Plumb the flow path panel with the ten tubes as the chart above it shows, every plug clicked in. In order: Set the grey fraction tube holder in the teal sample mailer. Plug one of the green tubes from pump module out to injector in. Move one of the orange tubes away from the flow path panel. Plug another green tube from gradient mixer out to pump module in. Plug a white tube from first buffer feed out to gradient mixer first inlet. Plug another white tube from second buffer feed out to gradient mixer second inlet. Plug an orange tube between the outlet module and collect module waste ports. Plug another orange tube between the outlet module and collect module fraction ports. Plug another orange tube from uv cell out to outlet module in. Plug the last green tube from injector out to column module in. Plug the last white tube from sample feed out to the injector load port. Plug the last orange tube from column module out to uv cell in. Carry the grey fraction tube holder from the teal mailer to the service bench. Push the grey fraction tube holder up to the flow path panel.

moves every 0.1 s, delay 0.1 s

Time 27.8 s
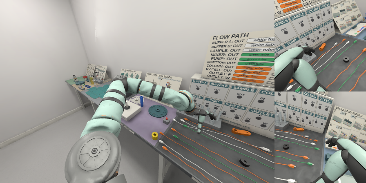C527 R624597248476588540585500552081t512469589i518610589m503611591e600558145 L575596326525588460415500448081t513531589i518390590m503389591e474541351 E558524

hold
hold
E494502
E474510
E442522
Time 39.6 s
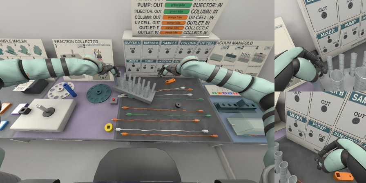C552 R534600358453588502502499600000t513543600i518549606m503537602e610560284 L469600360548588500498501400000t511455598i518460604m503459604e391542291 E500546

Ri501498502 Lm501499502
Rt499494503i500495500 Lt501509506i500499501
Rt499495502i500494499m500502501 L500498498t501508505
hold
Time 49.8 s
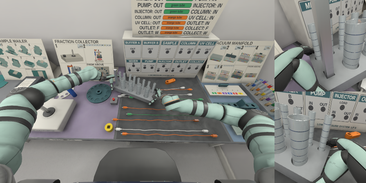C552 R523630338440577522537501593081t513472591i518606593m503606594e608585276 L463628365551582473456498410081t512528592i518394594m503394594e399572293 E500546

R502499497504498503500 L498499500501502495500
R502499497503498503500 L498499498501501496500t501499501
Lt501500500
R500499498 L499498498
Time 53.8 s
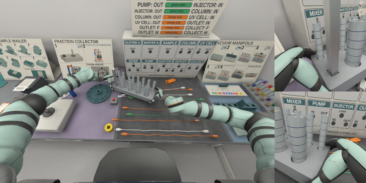C552 R523625337440576525534495594081t511490602i518597598m502597601e609584274 L462625365559577474453505412081t512516601i517406599m502409604e398575290 E500546

hold
R500490498e499494505 L501489497t503467505
R500482497 L501482496501499500500
R501473497501500499500 L502473494
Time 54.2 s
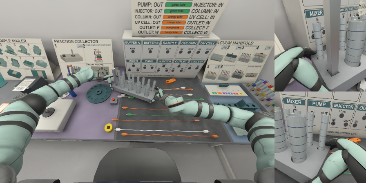C552 R523623337440576525534495594081t511491603i517597598m502597601e610581275 L462623364559577474453505412081t512516601i517406599m502409604e397574289 E500546

R501467496i498482505m503479503 L502466493501499500500
R502463496 L502462493
R502463496500500500500e504476508 L502462492500498500500e490475499
R502463496500499500500 L502462490500497500500e489473498
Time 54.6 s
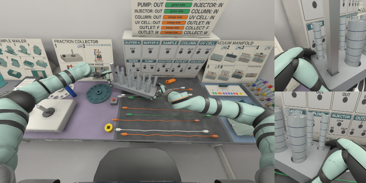C552 R524611336440576525533495594081t511491603i518597598m502597601e613573276 L463611362559577475455506411081t512516601i517406599m502409604e391565288 E500546

R503464496500498499500 L502463488500497500500t502468505m501522501e488474495
R505468496500495499500 L502468482500495500500
R507473497500493500500 L502473478500492500500
R507479498500492500500 L502479476501491500500
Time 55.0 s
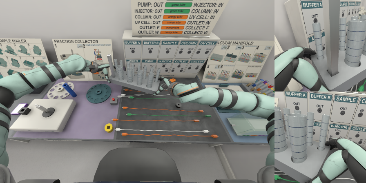C552 R526597334439576519525495597081t511491603i518597597m502597601e617562275 L463597355561577480462505407081t511516601i517406599m502409604e384553284 E500546

R507484499501492500500 L502484476501491500500
R507488499501492500500 L503488477500490500500t503469505i500523505m502523501
R507490500500492500500 L503490477500490500500
R506491500500491500500 L503490477500491500500
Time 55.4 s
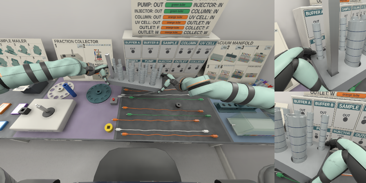C552 R529593334437576512513495599081t511491603i518597597m502597601e621556271 L464593347563577488474505404081t511516601i517406600m502409604e379541278 E500546

R505491500500491500500 L504491476500492500500
R505491499500492499500 L505491476500491499500
R504491499501493499500i498483505m502478502 L505491478501491499500
R502492500501494500500 L504493482501493500500
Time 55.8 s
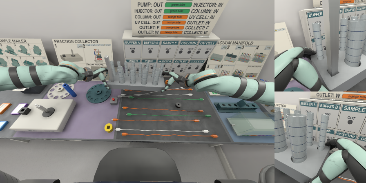C552 R532590334436576502498495600081t511491603i517597597m503597601e623550269 L465590337564577497489506401081t511516601i517407600m502409604e376540273 E500546

R501494500500496500500 L503494487500496500500
L503495493500498500500
R500496499 L502496497
hold
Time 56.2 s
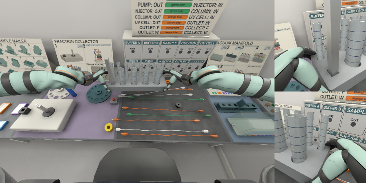C552 R532590334435576499493495600081t511491603i516597597m502597601e623549269 L465590335564577500493506400081t511516601i517407600m502409605e375541272 E500546

hold
hold
B500502500
B500506500
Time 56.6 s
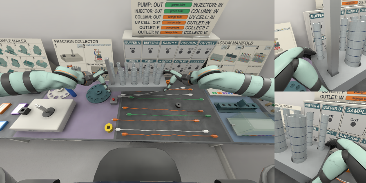C552 R532590334435576499493495600081t511491603i516597598m502597601e623549269 L465590334564577500493506400081t511516601i517407600m502409605e374541272 E500546

Lt504469505m501524501 B499510500
B499515500
Rt505538501i499484505m502477503 B499519500
B499523500
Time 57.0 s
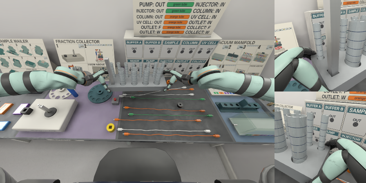C552 R532590334435576499493495600081t511491603i516597598m502597601e621548269 L465590334564577500493506400081t511516601i516407600m502409605e372541271 E500546

B498527500
B498531500
B498535500
B498539500
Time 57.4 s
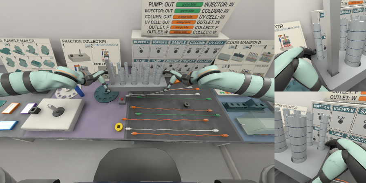C552 R532590334435576499493495600081t511491603i516598597m502597602e620548269 L465590334564577500493506400081t511516601i516407600m502409605e372541271 E500546

B498542500
B497545500
B497549500
B497552500
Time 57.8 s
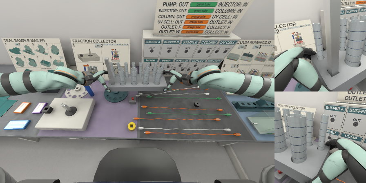C552 R532590334435576499493495600081t511491603i516599597m502597602e620548268 L465590334564577500493505400081t511516601i516407600m502409605e371541271 E500546

B497555500
B497558500
B497560500
B496563500
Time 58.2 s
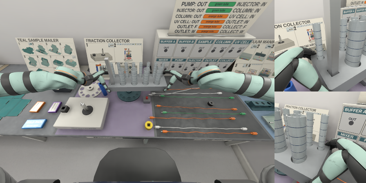C552 R532590334435576499493495600081t511490602i516599597m502597602e619548269 L465590334564577500493506400081t511516601i516407600m502409605e371541271 E500546

B496565500
B496567500
B496569500
B496570500
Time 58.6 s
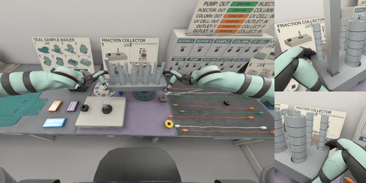C552 R532590334435576499493495600081t511490602i516599597m502597602e622548269 L465590334564577500493506400081t511516601i516407600m502409605e374541272 E500546

B496571500
B496572500
B496573500
B496574500
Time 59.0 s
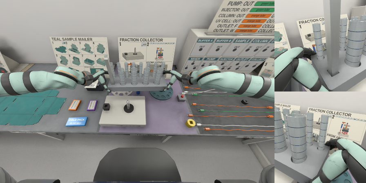C552 R532590334435576499493495600081t511490602i516599597m502597602e619548268 L465590334564577499493506400081t511516601i516407600m502409605e370541271 E500546

B496574500
B496574500
B496574500
B496574500
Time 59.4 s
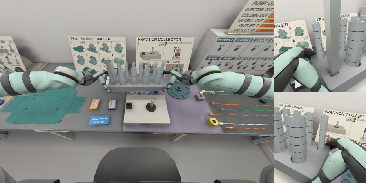C552 R532590334435576499493495600081t511490602i516599597m502597602e623549269 L465590334564576500493506400081t511516601i516407600m502409605e375541271 E500546

Rt505538501i500483505m502476502 B496573500
B496572500
B496570500
B496569500
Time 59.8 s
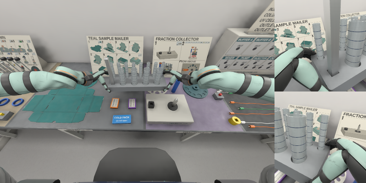C552 R532590334435576499493495600081t511490602i517599597m503597602e623549269 L465590334564576500493506400081t511516601i516407600m502409605e375541271 E500546

B496568500
B496566500
B496564500
B497562500
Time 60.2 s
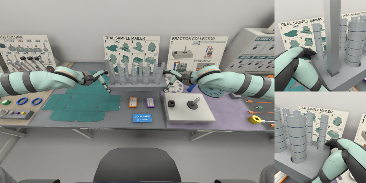C552 R532590334435576499493495600081t511490602i517599597m503597602e620548268 L465590334564576500493506400081t511516601i516407600m502409605e371541271 E500546

B497559500
B497556500
B497553500
B497550500
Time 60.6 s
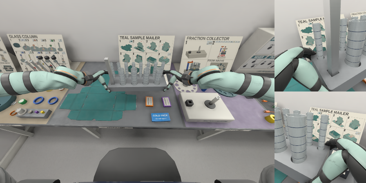C552 R532590334435576499493495600081t511490602i517599597m503597602e623548269 L465590334565576500493506400081t511516601i516407600m502409605e375541271 E500546

B497547500
B497543500
B498540500
B498537500
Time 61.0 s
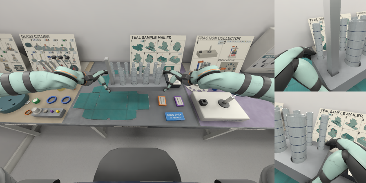C552 R532590334435576499493495600081t511490602i517599597m503597602e621548269 L465590334565576500493506400081t511516601i516407600m502409605e373541271 E500546

Li500524504 B498533500
B498528500
B499524500
B499521500
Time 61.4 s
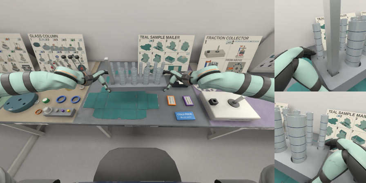C552 R533590334436576499493495600081t511490602i517599597m503597602e623548269 L466590334565576500493506400081t511516601i516407600m502409605e374541271 E500546

B499517500
B499512500
B500508500
hold
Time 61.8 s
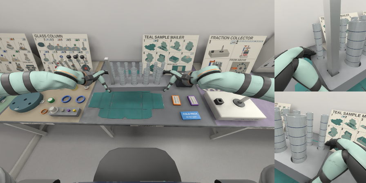C552 R532590334435576499493495600081t511490602i517599597m503597602e624548269 L466590334565576500493506400081t511516601i516407600m502409605e375541272 E500546

hold
hold
hold
hold
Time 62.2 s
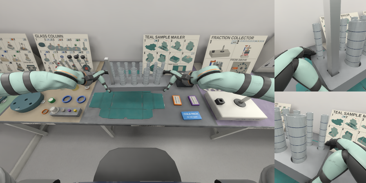C552 R532590334435576499493495600081t511490602i517599597m503597602e623548269 L465590334564577500493506400081t511516601i516407600m502409605e374541271 E500546

hold
R498502499 L500502498
R498509499 L500510498
R498519499 L500519499
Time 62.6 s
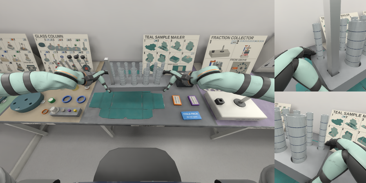C552 R532592334435576499493495600081t511490602i517599597m503597602e623550269 L465593334564577500493506400081t511516601i516407600m502409605e375543272 E500546

R497526499 L500525499
R497529498 L499529498
R497529498 L499530498
R497529498 L499530498
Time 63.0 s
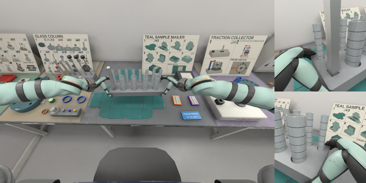C552 R531604334435576499493495600081t512490602i517599597m503597602e621560269 L464604334564577500493506400081t511516601i516407600m502409605e375552272 E500546

R496529498 L499530498
R497530499t505537501i499484505m501475502 L499530498
R497530499 L499529498
R497528499 L499528498
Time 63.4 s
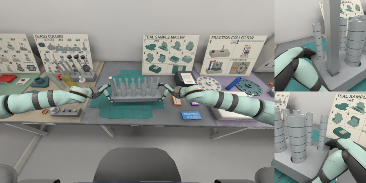C552 R530621334435576499493495600081t511490602i517599597m503597602e619571269 L463621334564576500493506400081t511516601i516407600m502409605e376563272 E500546

R497524498 L500525498e505519501
R498517498 L500517498
R499510499 L501510499
R499505499 L502505499
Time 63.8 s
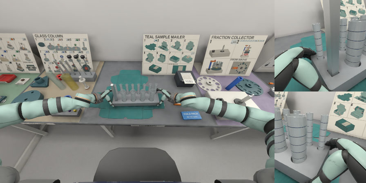C552 R530630334435576499493495600081t512490602i517599597m502597602e617578268 L463630334564576500493506400081t511516601i516407600m502409605e377570271 E500546

R499502499 L501503498
R499501499
hold
hold
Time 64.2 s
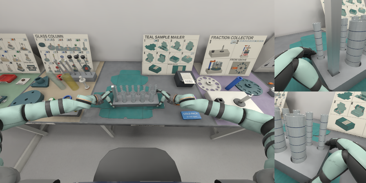C552 R530631335435576500493494600081t512490602i517599597m503597602e617579269 L463631335564576501493507400081t512517601i517407600m503409605e377571272 E500546

Rt501529503i499489504m500481503 Lt501472505i500518504m501518501
Rt500509502i500496502m500494502 Lt500492503i500506502m500506501
Rt500499500i500501500m500501500 Lt500501500i500499500m500499500
Rt501499499i500501499m500501499 Lt501501499i500499499m500499499
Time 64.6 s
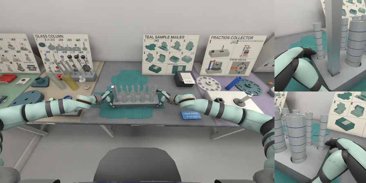C552 R530631335435576501494494600081t510487601i517600596m503598602e617580268 L463631335564576501493507400081t510519600i518405599m503407604e377571272 E500546

Rt502499499i500502498m500502498 Lt502501499i499499499m500499499
Rt502500499i500502498m500502498 Lt502501499i499499499m500498499
Rt502496498i500505496m500506495 Lt502505497i500493496m500493496
Rt504486492i500506496m500507494 Lt504510492i500488493m500487491
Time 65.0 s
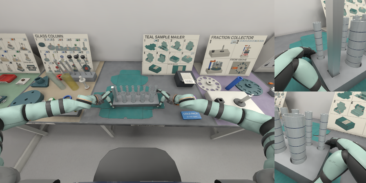C552 R530631334435576500494495600081t511485600i518603594m503601599e616579268 L463631335564577500493506400081t511521598i517403597m503404603e377571271 E500546

Rt503485490i500506497 Lt504509491i501489493
Rt500490492i500504498m500503498 Lt500505495
Rt499498498i500502500 Lt499501498i500497498m501498498
Rt499501501i500499501 Lt499498501i500500501
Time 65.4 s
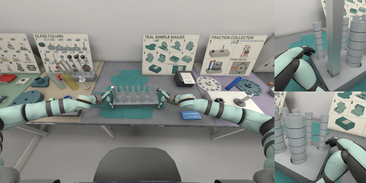C552 R530631334435576500494495600081t513472592i518609591m503606595e617579268 L463631335564577500493506400081t513528591i518391591m503394595e378571272 E500546

Ri500497503 Lt500498502i500502502
Rt500501501 Li500503503
Ri500498502 Lt500498502
hold
R500498499
R503494499 L497494499
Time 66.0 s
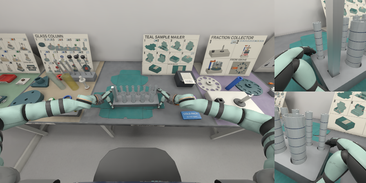C552 R530631334435576500494495600081t513473593i518606594m503607595e617579268 L463631335564577500493506400081t513527593i518394593m504394595e378571272 E500546

R508488499 L492489499
R516479499 L485480499t500501500
R522471499500500498500e514462499 L479471498500500502500
R522463498500500492500 L480462498500500508500
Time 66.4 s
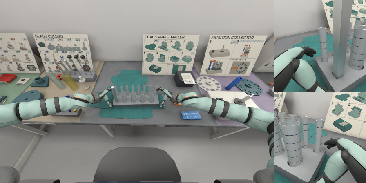C552 R536623334437577500494495600081t513473593i518606594m503606595e621569267 L457623335563577500493506400081t513527594i518394594m504394595e374561269 E500546

R519459497499499487500 L483458499499500513500
R516460496499499484500 L487459500498500516500
R513461496499500482500 L490461500498500518500
R512462496498500482500 L491462499499500518500
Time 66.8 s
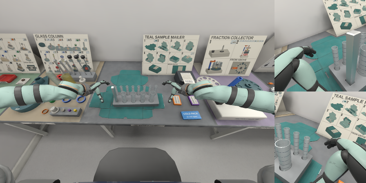C552 R544606333456590499493498600081t513473593i518606594m503606595e624549268 L450606335544590499493503400081t513527593i518394594m504394595e373540270 E500546

R512462496498500482500 L491462498499500518500
R511463495499500482500 L492464498498500518500e508471503
R510465496499500482500 L493466498498500518500
R509470497499500482500 L494469499498500518500
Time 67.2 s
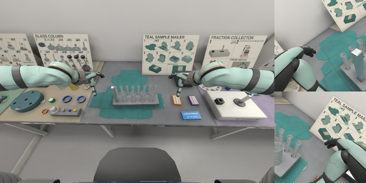C552 R550591332482598497494502600081t513473593i518606594m503606595e622537269 L445591335518598498493499400081t513527593i518394594m504394595e376528270 E500546

R508474497498500482500 L495473500498500518500
R506477498498500482500 L496477500499500518500
R505480498499500482500 L496480499499500518500
R504482497499500482500 L497483498499500518500
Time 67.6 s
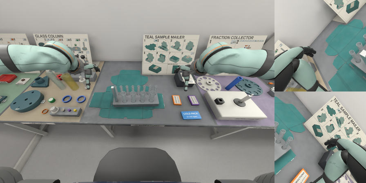C552 R554581331509599495495506600081t513473593i518606594m503606595e617530274 L442581334491600496494495400081t513527593i518394594m504394595e381521274 E500546

R503484497499500483500 L497485498498500517500
R502487498499500483500 L498486498498500518500
R502489498499500482500 L498488498499500518500
R502489498499500482500 L498490499499500518500
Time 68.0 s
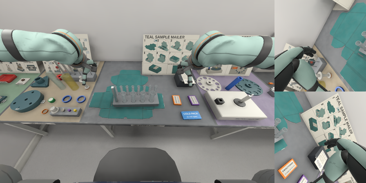C552 R556576330531595493496508600081t513473593i518606594m503606595e611525280 L440576334468595493495491400081t513527593i518394594m504394595e389515280 E500546

R501490498499500482500 L499490499499500517500
R501490498499500482500 L499490498499500517500
R502490498499500482500 L498490498499500518500
R502491498499500484500 L498491498499500516500
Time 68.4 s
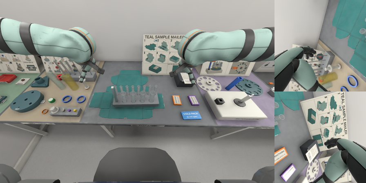C552 R558571330559581491499511599081t513473593i518606594m503606595e602518286 L438571334441581492498489401081t513527593i518394594m504394595e398509285 E500546

R501492498499500486500 L499492498499500514500
R500494498499500490500 L500494498499500510500
R500496498500500494500 L500496499500500506500
hold
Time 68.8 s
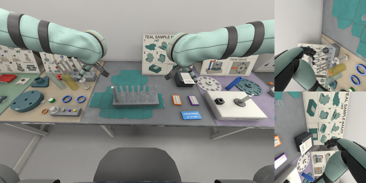C552 R558569329571570490501512599081t513473593i518606594m503606595e596514288 L438569334429570491500488401081t513527593i518394594m504394595e404506287 E500546

hold
hold
Lt500498501i499502502m500506502
Lt500494505i498507506m499532504
Lt501489508i496513509m500558488
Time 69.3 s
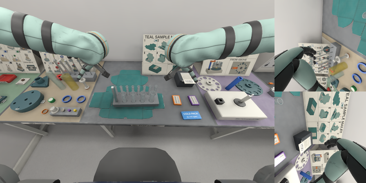C552 R558569329571570491501512599081t513473593i518606594m503606595e596514288 L438569334429570491500488401081t513525595i517396596m503405598e405506287 E500546

Lt500486508i496515508m501557472
Lt501489505m503536470
Lt500493503m502514478
hold
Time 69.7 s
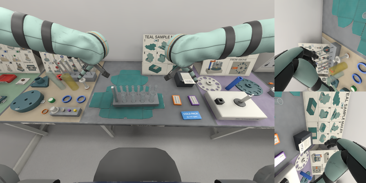C552 R558569329571570491501512599081t513473593i518606594m503606595e596514288 L438569334429570491500488401063t513512603i513411604m505462568e405506287 E500546

Lm500501495
Lm500500498
Rt500502502i499498502m500493502
Rt501506505i498493506m500467504
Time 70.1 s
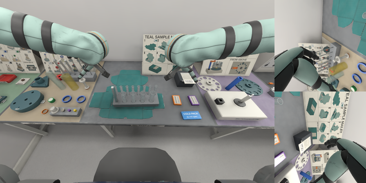C552 R558569329571570491501512599081t513473593i517606594m503605595e596514288 L438569334429570491500488401061t513510603i513411604m505463563e405506287 E500546

Rt500512508i496487508m501441488
Rt501513508i496485508m501443472
Rt502511506m501465470
Rt500506503m500487478
